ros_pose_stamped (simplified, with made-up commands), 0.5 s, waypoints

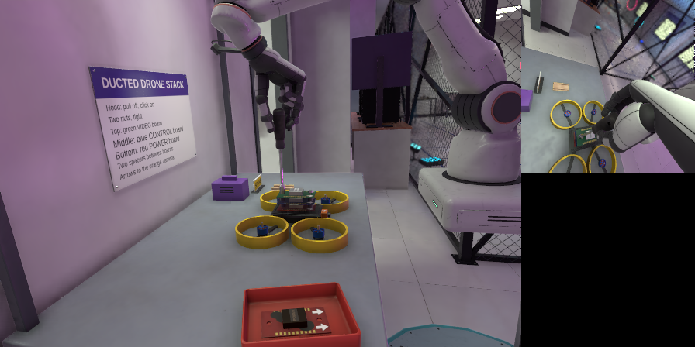R 570 71 1138, 0 1 -100, -59 -80 -1, 33, tips 22 39 177, 34 93 178, 9 92 179, -14 61 80, -31 59 73. Base. Camera 383 887 1215, 28 -93 -25, -96 -27 -8
pose: {position: {x: 0.5697, y: 0.0711, z: 1.1385}, orientation: {x: -0.950, y: 0.313, z: 0.003, w: 0.005}}
gripper: {position: 0.0328}
thumb: {thumb_x: 0.0219, thumb_y: 0.0385, thumb_z: 0.1771}
index: {index_x: 0.0339, index_y: 0.0931, index_z: 0.1778}
middle: {middle_x: 0.0088, middle_y: 0.0921, middle_z: 0.1786}
ring: {ring_x: -0.0140, ring_y: 0.0610, ring_z: 0.0799}
little: {little_x: -0.0312, little_y: 0.0588, little_z: 0.0726}
base: {forward: 0.0000, left: 0.0000, turn_left: 0.000}

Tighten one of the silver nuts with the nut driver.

pose: {position: {x: 0.5688, y: 0.0715, z: 1.1398}, orientation: {x: -0.981, y: -0.192, z: 0.002, w: 0.002}}
gripper: {position: 0.0473}
thumb: {thumb_x: 0.0209, thumb_y: 0.0325, thumb_z: 0.1761}
index: {index_x: 0.0339, index_y: 0.1002, index_z: 0.1779}
middle: {middle_x: 0.0088, middle_y: 0.1016, middle_z: 0.1776}
ring: {ring_x: -0.0149, ring_y: 0.0598, ring_z: 0.0911}
little: {little_x: -0.0296, little_y: 0.0557, little_z: 0.0803}
base: {forward: 0.0001, left: -0.0002, turn_left: 0.000}
